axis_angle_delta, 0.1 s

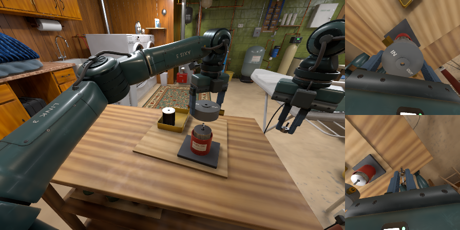R 487 -183 233, -1 0 -100, -43 -90 0, 17. L 542 37 225, 0 0 -100, 60 -80 0, 95. Base. Camera 116 27 446, 82 26 -51, 30 -95 0

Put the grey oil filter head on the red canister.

right position: 0.0 0.0 0.0; gripper: 0.0
left position: 0.2 0.0 -2.3; rotation: -0.04 -1.00 0.02 0.2; gripper: 8.4
base: 0.0 0.0 0.0
